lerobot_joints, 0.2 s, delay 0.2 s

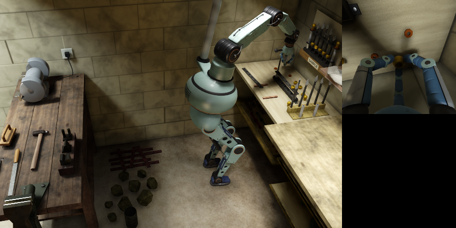R joints -25 55 67 0 42 -27, 573 304 779, 10 12 -99, 61 77 16, 24, tips 0 -20 146, 17 9 146, -17 10 146. Torso joints 242. Base. Camera -709 -1612 1963, 16 77 -62, 98 -20 0
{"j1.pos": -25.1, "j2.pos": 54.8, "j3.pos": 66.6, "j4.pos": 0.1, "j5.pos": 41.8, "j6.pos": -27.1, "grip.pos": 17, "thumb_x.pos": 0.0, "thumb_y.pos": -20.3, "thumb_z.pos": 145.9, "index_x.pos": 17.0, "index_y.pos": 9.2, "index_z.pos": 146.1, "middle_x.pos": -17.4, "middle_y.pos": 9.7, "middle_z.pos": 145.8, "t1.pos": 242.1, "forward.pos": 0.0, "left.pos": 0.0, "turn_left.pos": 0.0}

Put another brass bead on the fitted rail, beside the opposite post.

{"j1.pos": -18.2, "j2.pos": 42.6, "j3.pos": 82.4, "j4.pos": 6.6, "j5.pos": 39.6, "j6.pos": -47.8, "grip.pos": 6, "thumb_x.pos": 0.0, "thumb_y.pos": -13.6, "thumb_z.pos": 143.1, "index_x.pos": 6.4, "index_y.pos": 3.5, "index_z.pos": 140.5, "middle_x.pos": -7.7, "middle_y.pos": 5.4, "middle_z.pos": 141.1, "t1.pos": 242.1, "forward.pos": 0.0, "left.pos": 0.0, "turn_left.pos": 0.0}
